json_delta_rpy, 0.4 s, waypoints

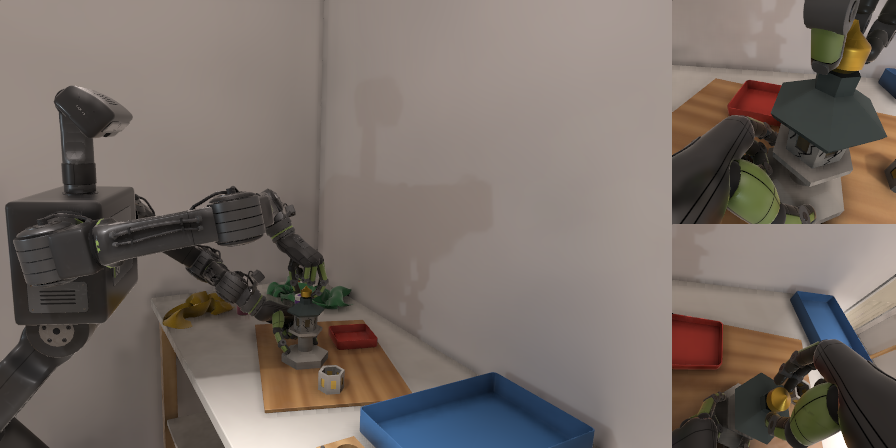R 502 40 187, -2 4 -100, 89 -45 -4, 31, tips 15 24 124, 24 70 126, 7 70 125, -10 40 64, -21 38 57. L 491 57 39, 38 -56 -74, -84 -54 -2, 47, tips 21 -5 124, 18 -90 125, 6 -44 73, -10 -41 64, -21 -39 58. Base. Camera 394 -1138 569, 14 97 -18, 99 -14 3

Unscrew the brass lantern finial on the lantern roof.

{"right": {"position": {"x": 0.1, "y": 0.5, "z": -1.9}, "rotation": {"roll": -2.5, "pitch": 0.5, "yaw": -48.1}, "grip": 0.21, "thumb": {"thumb_x": 0.0, "thumb_y": 4.0, "thumb_z": 0.0}, "index": {"index_x": 0.0, "index_y": -7.0, "index_z": -1.0}, "middle": {"middle_x": 0.0, "middle_y": -5.0, "middle_z": 0.0}, "ring": {"ring_x": 0.0, "ring_y": 0.0, "ring_z": 1.4}, "little": {"little_x": 0.0, "little_y": 1.0, "little_z": 2.0}}, "left": {"position": {"x": -1.8, "y": 1.3, "z": -10.3}, "rotation": {"roll": 0.5, "pitch": 1.2, "yaw": 0.1}, "grip": 0.46, "thumb": {"thumb_x": -5.8, "thumb_y": -1.9, "thumb_z": 0.1}, "index": {"index_x": -2.8, "index_y": 3.5, "index_z": 0.2}, "middle": {"middle_x": 0.0, "middle_y": 0.0, "middle_z": -0.8}, "little": {"little_x": 0.3, "little_y": 0.0, "little_z": 0.1}}, "base": {"forward": 0.0, "left": 0.1, "turn_left": 0.0}}
